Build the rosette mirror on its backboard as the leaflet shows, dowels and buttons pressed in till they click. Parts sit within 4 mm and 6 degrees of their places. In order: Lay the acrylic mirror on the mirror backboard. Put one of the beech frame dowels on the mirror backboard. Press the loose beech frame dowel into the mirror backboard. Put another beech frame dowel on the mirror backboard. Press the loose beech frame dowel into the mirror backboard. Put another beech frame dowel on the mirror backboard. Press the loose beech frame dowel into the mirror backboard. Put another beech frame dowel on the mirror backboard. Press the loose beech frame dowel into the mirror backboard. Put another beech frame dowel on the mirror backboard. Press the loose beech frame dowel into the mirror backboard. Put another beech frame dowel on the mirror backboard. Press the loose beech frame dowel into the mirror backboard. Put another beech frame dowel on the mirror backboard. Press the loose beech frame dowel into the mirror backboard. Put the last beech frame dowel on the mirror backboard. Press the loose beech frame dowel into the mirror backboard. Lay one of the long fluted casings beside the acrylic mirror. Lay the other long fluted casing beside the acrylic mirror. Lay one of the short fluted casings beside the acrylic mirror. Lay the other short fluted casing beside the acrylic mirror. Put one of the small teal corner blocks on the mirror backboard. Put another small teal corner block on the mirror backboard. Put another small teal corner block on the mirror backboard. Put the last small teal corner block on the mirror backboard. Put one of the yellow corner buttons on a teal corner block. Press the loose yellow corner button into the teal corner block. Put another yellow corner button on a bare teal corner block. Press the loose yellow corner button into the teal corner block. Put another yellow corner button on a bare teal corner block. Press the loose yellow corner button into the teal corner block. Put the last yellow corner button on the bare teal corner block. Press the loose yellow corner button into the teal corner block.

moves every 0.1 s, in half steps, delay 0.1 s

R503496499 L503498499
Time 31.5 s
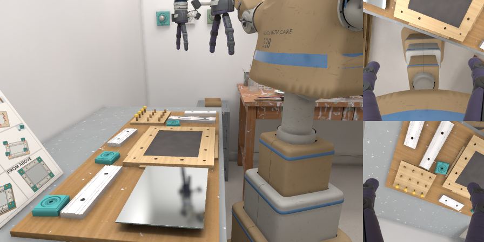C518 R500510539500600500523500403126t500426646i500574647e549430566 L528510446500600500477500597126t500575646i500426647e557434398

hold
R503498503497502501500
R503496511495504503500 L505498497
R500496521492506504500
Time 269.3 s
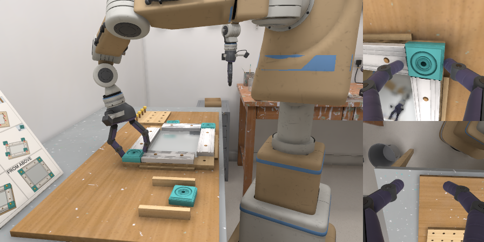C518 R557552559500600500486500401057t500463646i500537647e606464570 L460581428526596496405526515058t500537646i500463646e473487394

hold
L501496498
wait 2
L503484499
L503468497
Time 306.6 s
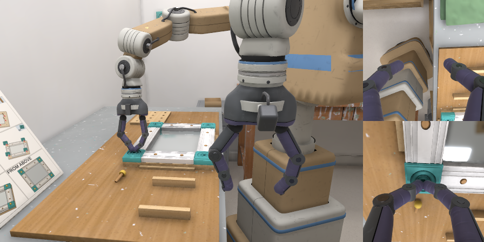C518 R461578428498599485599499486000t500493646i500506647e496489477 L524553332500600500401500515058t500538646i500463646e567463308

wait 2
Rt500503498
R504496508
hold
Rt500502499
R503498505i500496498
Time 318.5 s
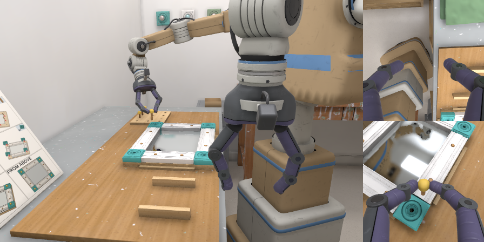C518 R469566489524567429405501468014t500485647i500515647e506495549 L524553332500600500401500515058t500538646i500463646e567463308

R512502535484532497500
R511504533484530499500t500506498i500493498
R509506526487522500500i500492497
R505508516492514500500t500507497i500491497
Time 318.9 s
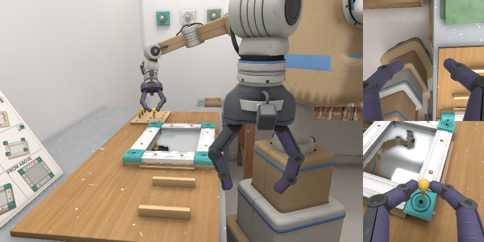C518 R470566496509559419401500489014t500485646i500515647e516499559 L523553332500600500401500515058t500538646i500463646e567463308

R504504508t500505498i500494498
Rt500504498
R503498499
hold
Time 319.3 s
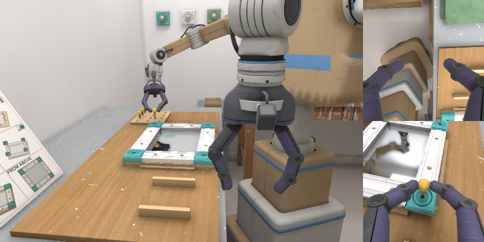C518 R471568498505556417400501495014t500485646i500516647e519500562 L523553332500600500401500515058t500538646i500463646e567463308

hold
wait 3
R502496494
hold
hold
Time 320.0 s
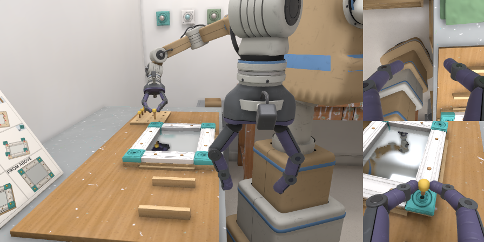C518 R470568497505556417400500495014t500485646i500516647e519500561 L523553332500600500401500515058t500538646i500463646e567463308

hold
R504500499
R504504499
R504510499
R504514501500502500500
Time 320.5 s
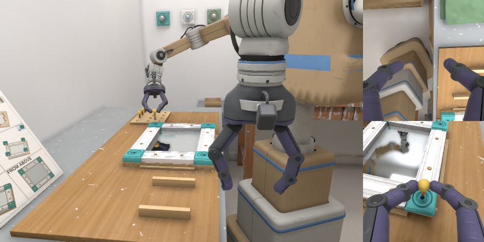C518 R471569497505556417400500495014t500485646i500516647e519500561 L523553332500600500401500515058t500538646i500463646e567463308

R502516501
R503518499
R503518497
R503514497
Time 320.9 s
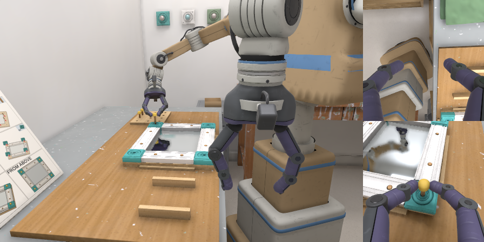C518 R471573497504555417400500495014t500485646i500516647e519502560 L523553332500600500401500515058t500538646i500463646e567463308

R503512499
R503508499
R503506499
R503506499
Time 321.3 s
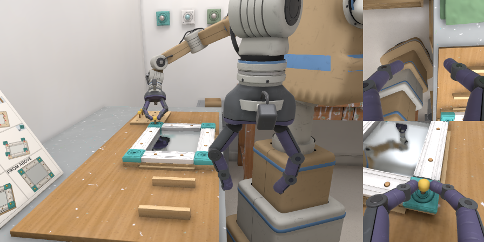C518 R471576497504555417400501495014t500485646i500516647e518504559 L523553332500600500401500515058t500538646i500463646e567463308

R503504499
R503502499
hold
R504500499
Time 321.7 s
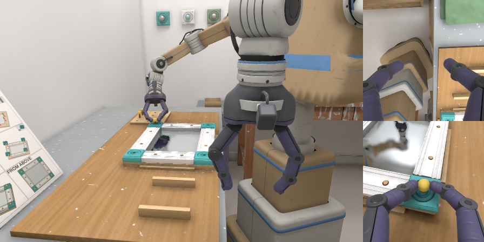C518 R471578497504555417400500496014t500485646i500516647e518505558 L523553332500600500401500515058t500538646i500463646e567463308

R504498499
hold
Rt500503499i500495498
Rt500501500i500498500
Rt500499500i500501500
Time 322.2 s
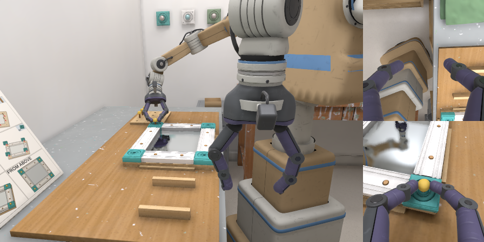C518 R471578497504555417400500496014t500485646i500516647e518505559 L523553332500600500401500515058t500538646i500463646e567463308

Rt500497500i500503500
Rt500495500i500505500
Rt500493500i500506500
Rt500495500i500504500
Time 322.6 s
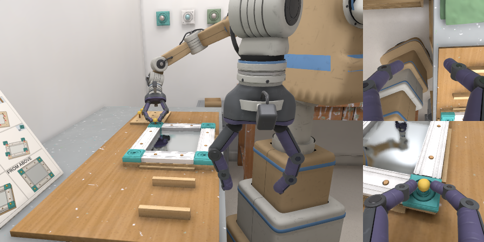C518 R471578497504555417400500496022t500481646i500519647e518505559 L523553332500600500401500515058t500538646i500463646e567463308

hold
R503494499
R503480499
R503466499500498500500
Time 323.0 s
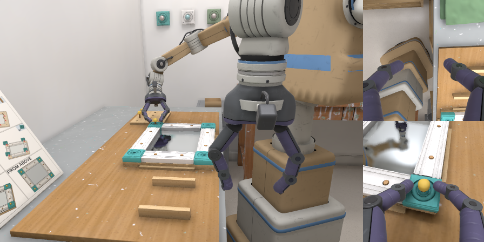C518 R471578497504555417400500496028t500477646i500522647e518505559 L523553332500600500401500515058t500538646i500463646e567463308

R501470498506486502500
R499482496510476501500
R497488495514468502500
R499490496515466505500
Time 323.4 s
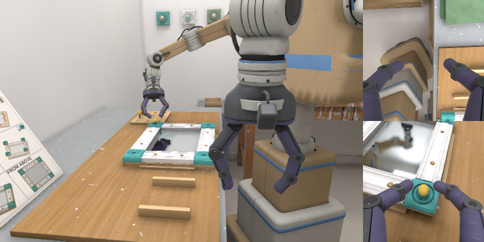C518 R471573497513559421401500484028t500477646i500522647e510500553 L523553332500600500401500515058t500538646i500463646e567463308

R499492496517466505500
R501494496517466505500
R500492494517464507500
R500492494517464507500
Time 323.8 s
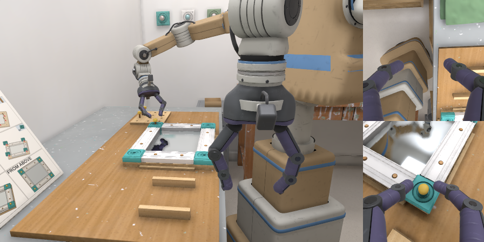C518 R470572497529569433408500460028t500477646i500522647e500494540 L523553332500600500401500515058t500538646i500463646e567463308

R501492496516464509500
R501494496514466510500t500506500i500494500
R502494494514466510500
R504494495514466510500t500506500i500494500
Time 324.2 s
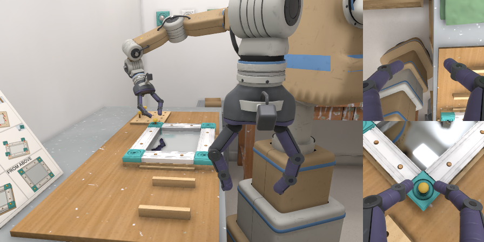C518 R470572496538576448420499440027t500478646i500521647e495490530 L523553332500600500401500515058t500538646i500463646e567463308

R504496495514466510500t500506500i500494500
R504496495511466512500t500505500i500494500
R506494495510466514500t500506500i500494500
R505496497510466514500t500506500i500494500
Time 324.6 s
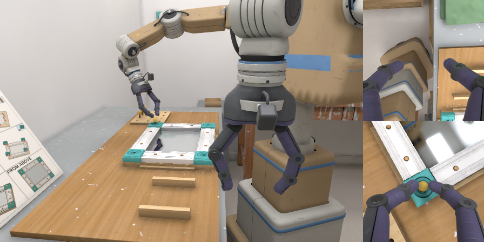C518 R470571496543584466438500421011t500486646i500514647e492485521 L523553332500600500401500515058t500538646i500463646e567463308

R505496497509466513500t500506500i500494500
R506496495506466514500t500506500i500494500
R505494497506468514500t500503499i500495498
R504494499506468514500t500508497i500488495
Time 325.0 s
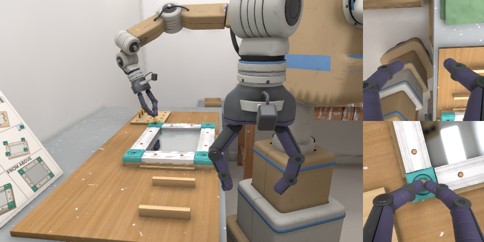C518 R470571495540590482460500408000t500493646i500508647e491481519 L523553332500600500401500515058t500538646i500463646e567463308

R505496497505468516500
R507496498504468516500t500504498i500493497
R506496500502466515500e501492509
R504496499501466517500i500494497
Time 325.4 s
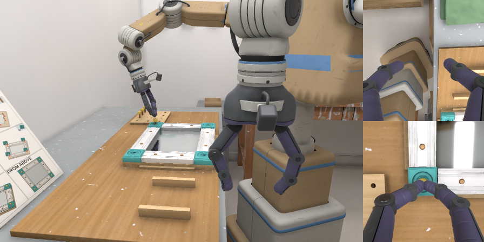C518 R470571495533594495484500401000t500494646i500506647e492476519 L523553332500600500401500515058t500538646i500463646e567463308

R504496499501466517500
R504494499499468516500i500494498
R506496500497468516500
R506496500497466516500t500503499i500495498e505498518
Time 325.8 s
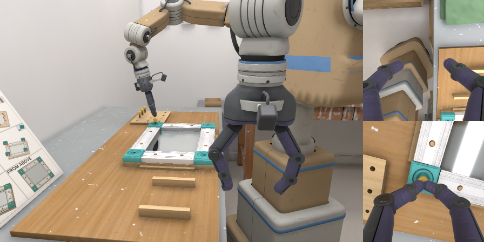C518 R470571495521598502510500400000t500494646i500506647e493473523 L523553332500600500401500515058t500538646i500463646e568463308

R504496501495466515500t500503498
R504498501495468515500
R504496501496470513500
R506496502494470513500
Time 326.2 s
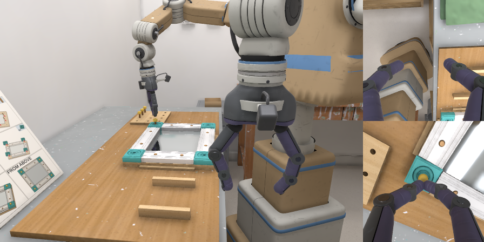C518 R471571495507600503537500407000t500493646i500506647e495472530 L523553332500600500401500515058t500538646i500463646e567463308

R506496502495478509500t500503499
R502498501496486505500
R502498501i500496498
R504498501499498502500
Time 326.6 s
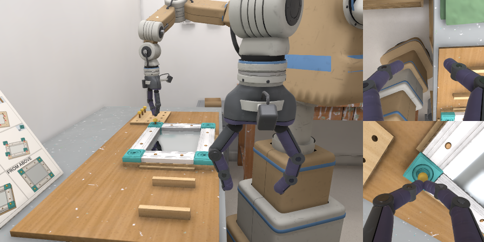C518 R471570495501600500550500414000t500493646i500506647e497471533 L524553332500600500401500515058t500538646i500463646e567463308

hold
Rt500503498
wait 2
R501498503t500502499
hold
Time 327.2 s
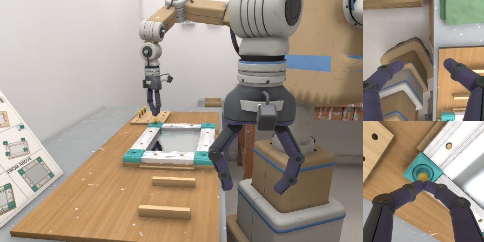C518 R471570495500600500551500414000t500493645i500506647e497471533 L523553332500600500401500515058t500538646i500463646e567463308

R501498503
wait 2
R504508501
R504518501
R502518501498500499500i500497498
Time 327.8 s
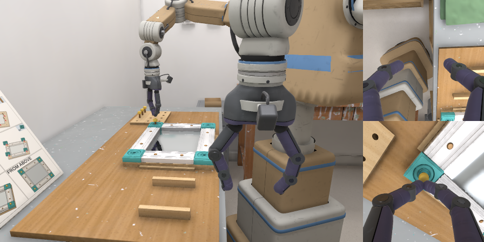C518 R471572495500600500551500414000t500493645i500506647e497473533 L524553332500600500401500515058t500538646i500463646e567463308

R502514501
R504514501
R503516503
R501514503t500502499e496518499
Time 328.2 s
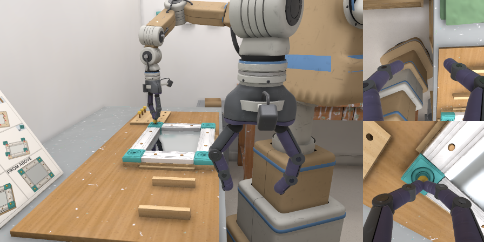C518 R471575495500600499551499414000t500493645i500506645e496474533 L524553332500600500401500515058t500538646i500463646e567463308

R501516503t500505498i500493498e496520499
R503518505e497520497
R503518505t500506498e498524499
Ri500492498
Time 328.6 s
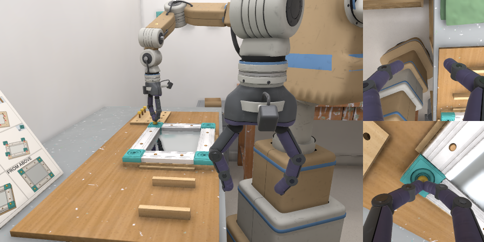C518 R471576495500600499551499414000t500492645i500506645e496477533 L524553332500600500401500515058t500538646i500463646e567463308

Rt500507498
Rt500506498i500493498
Rt500507498i500492498
R503510505
R498496512500498500500t500502499i500497499
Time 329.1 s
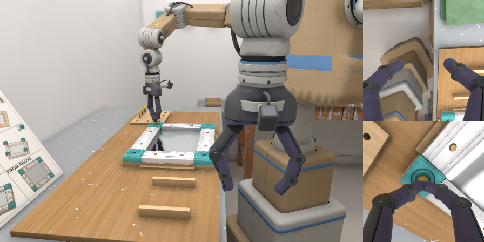C518 R471576495500600499551500414000t500493646i500506645e496478534 L524553332500600500401500515058t500538646i500463646e567463308

R490484524499496502500t500493500i500507501
R478480550498490506500t500486501i500513501
R468482570496484507500t500486501i500514501
R460490582496480507500
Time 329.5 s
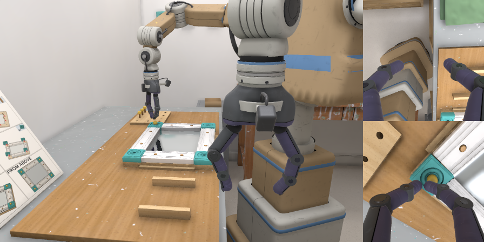C518 R467574503498600498556500417013t500484646i500514646e500476541 L523553332500600500401500515058t500538646i500463646e567463308

R456494587496478507500
R455498591496478507500
R456500589493478508500e518520529 L502498501
R459498584493478508500e514524521
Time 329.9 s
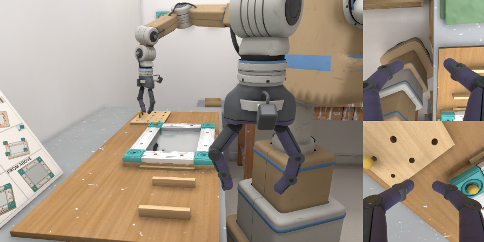C518 R458573519495600494567499426026t500478647i500521647e504477547 L523553332500600500401500515058t500538646i500463646e567463308

R464498577496482507500
R472498558498486506500
R480496538499490504500
R493496517e494512492
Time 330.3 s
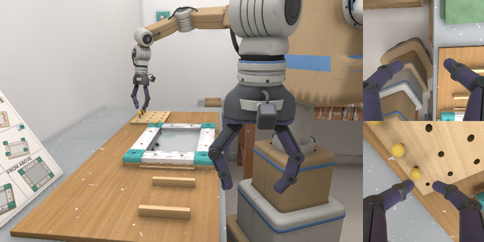C518 R449574537491599488577499437026t500478647i500521647e506481550 L523553332500600500401500515058t500538646i500463646e567463308

hold
hold
hold
hold
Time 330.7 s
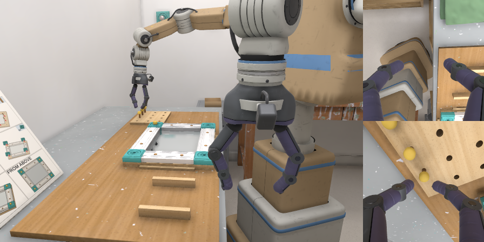C518 R449574538491599488578500437026t500478647i500521647e506482550 L523553332500600500401500515058t500538646i500463646e567463308

hold
hold
R504496495
hold
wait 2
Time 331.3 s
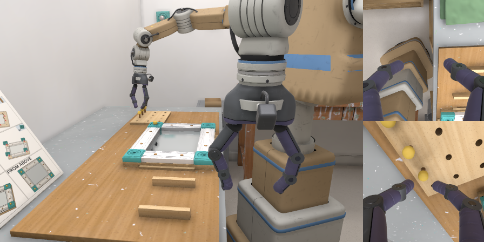C518 R449574538491599489578500437026t500478647i500521647e506482550 L523553332500600500401500515058t500538646i500463646e567463308

R503506499
R503518499
R503530499499498502500
R504536499
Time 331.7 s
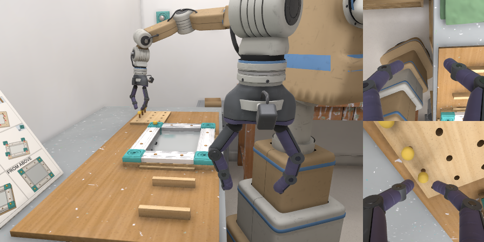C518 R449577537491599488578500438026t500478647i500521647e505484550 L523553332500600500401500515058t500538646i500463646e567463308

R504532501
R502522501
R503510499
hold
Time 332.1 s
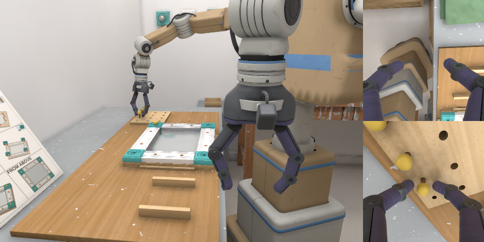C518 R449583538491599488579500438026t500478647i500521647e504487549 L523553332500600500401500515058t500538646i500463646e567463308

hold
Rt500506500i500495500
hold
Rt500506500i500495500
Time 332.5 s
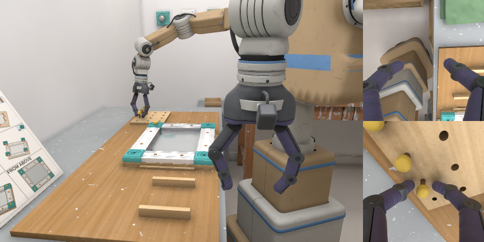C518 R449584538490599488579500438022t500481647i500519647e504487549 L523553332500600500401500515058t500538646i500463646e567463308

Rt500506500i500495500
Rt500506500i500495500
Rt500506500i500495500
Rt500506500i500494500
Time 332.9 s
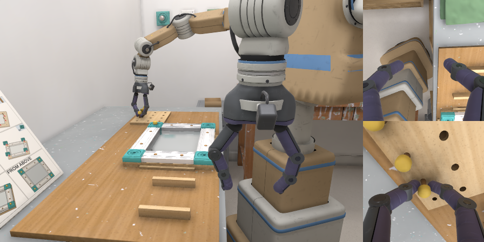C518 R449584538490599488579500438008t500488647i500513647e504487549 L523553332500600500401500515058t500538646i500463646e567463308

Ri500497500
Rt500505498i500493497
Rt500508495i500487493
Rt500511494i500482491
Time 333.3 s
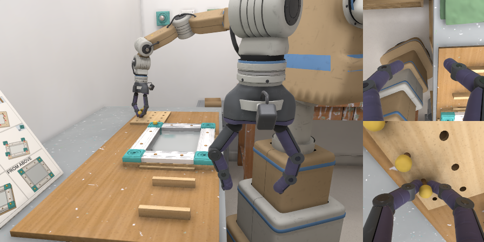C518 R449584538490599488579500438004t500491647i500512647e504487549 L523553332500600500401500515058t500538646i500463646e567463308

Ri500484492
Rt500511495i500484493
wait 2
R503486499
R503476499
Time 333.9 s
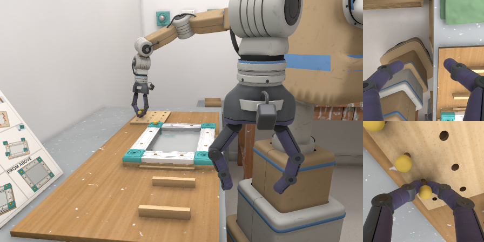C518 R449584538490599488579500438003t500491646i500511646e504487549 L523553332500600500401500515058t500538646i500463646e567463308

R504464499
R504454495
R505444476
R508442452
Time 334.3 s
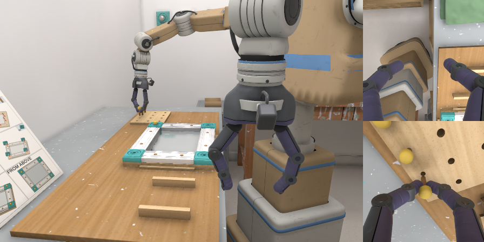C518 R449577537490599488578501438003t500491646i500511646e506484550 L523553332500600500401500515058t500538646i500463646e567463308

R512458426499500497500
R514478406
R515490398499500497500
R515496398499500497500e471494458
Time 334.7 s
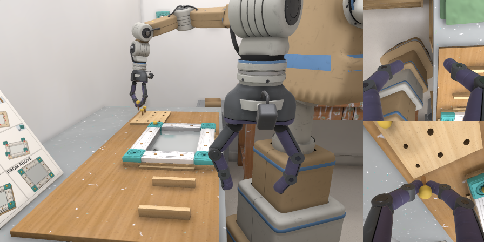C518 R450568522491599488579500438003t500491646i500511646e505480549 L523553332500600500401500515058t500538646i500463646e567463308

R515496398499500497500
R515496398
R515498398497500497500
R515498398
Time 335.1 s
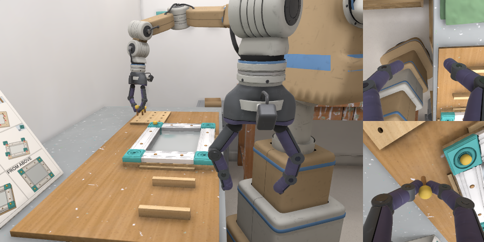C518 R453568499492599488578499438003t500491646i500511646e499479539 L523553332500600500401500515058t500538646i500463646e567463308

R515496398
R517496398498500499500
R517498398497500497500
R515496398e484500416
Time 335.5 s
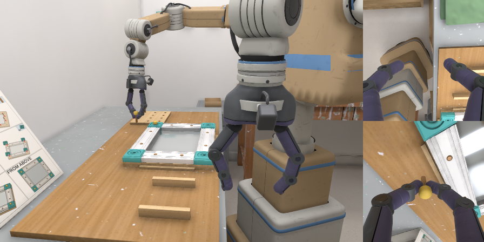C518 R455568477493599487578497438003t500491646i500511646e493480525 L523553332500600500401500515058t500538646i500463646e567463308

R515496398
R514496400498500499500
R515498398
R514500400498500499500
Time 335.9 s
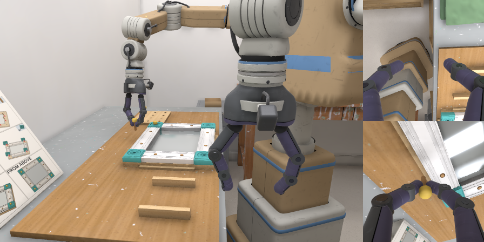C518 R458568454495599485578495438003t500491646i500511646e490481507 L524553332500600500401500515058t500538646i500463646e568463308

R514502406498500499500
R513504416498500499500
R510508440
R507512464
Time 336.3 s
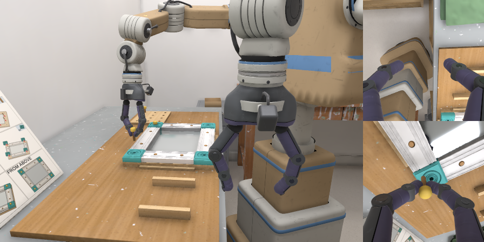C518 R460569433497599485578493438003t500491646i500511646e493483486 L524553332500600500401500515058t500538646i500463646e568463308

R502508486
R503500499
hold
hold
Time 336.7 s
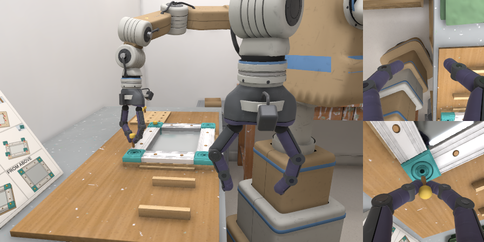C518 R461571427496599484578493438003t500491646i500511646e495485480 L524553332500600500401500515058t500538646i500463646e567463308

hold
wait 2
R502498507
R503498509
hold
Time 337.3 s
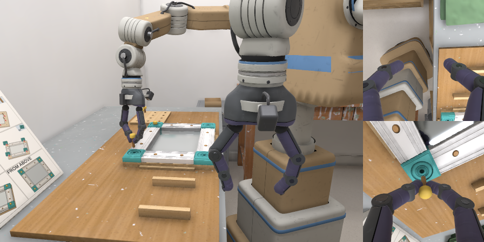C518 R461571428496599484578493438003t500491646i500511646e494485481 L524553332500600500401500515058t500538646i500463646e568463308

R503498505
hold
hold
R503500503
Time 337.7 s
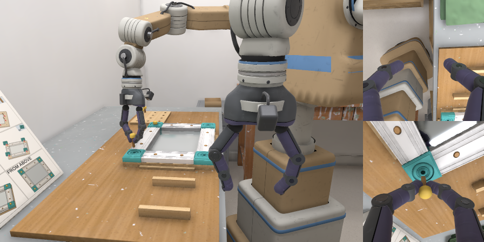C518 R461571428496599484578493438003t500491646i500511646e494485481 L524553332500600500401500515058t500538646i500463646e568463308

R503504503498500499500
R503510503
R503518505498500499500
R503520503
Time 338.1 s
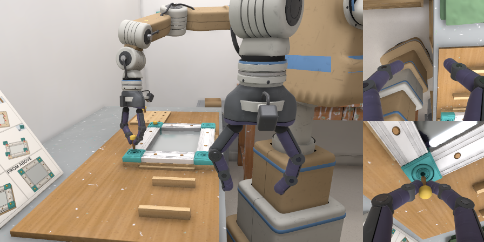C518 R461573428497599484578492438003t500491646i500511646e494486481 L524553332500600500401500515058t500538646i500463646e568463308

R501520503498500499500
R503518503
R503512505
R503504505499500502500
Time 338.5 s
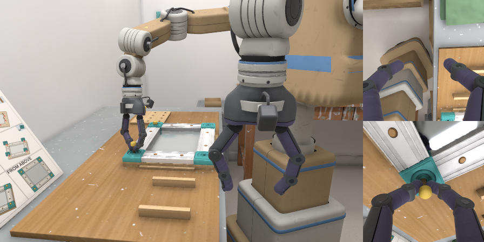C518 R461578428497598483578491438003t500491646i500511646e495489481 L524553332500600500401500515058t500538646i500463646e568463308

hold
hold
Rt500508497i500488496
Rt500502499i500497499
